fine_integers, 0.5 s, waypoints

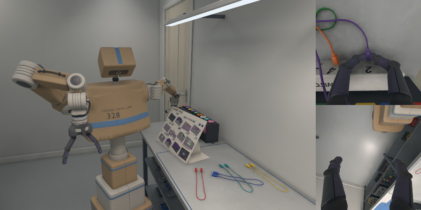R 337 -318 270, 0 0 -100, 0 100 0, 126, tips 0 -74 146, 0 74 147. L -235 686 31, 1 0 -100, -94 34 -1, 3, tips 0 9 144, 0 -11 145. Base. Camera 1176 -555 699, -77 58 -25, 60 80 0
33713,-31834,27035,-8,-31398,6,12610,0,-7439,14612,0,7365,14673,-23482,68599,3050,-18020,25683,-71,336,0,945,14440,0,-1052,14548,0,0,0

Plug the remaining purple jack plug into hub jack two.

33698,-31947,27007,-3,-31399,-7,12610,0,-7436,14613,0,7360,14675,-22990,69782,3150,-18035,25738,-89,0,0,-2511,11987,0,3940,10049,-13,9,-1
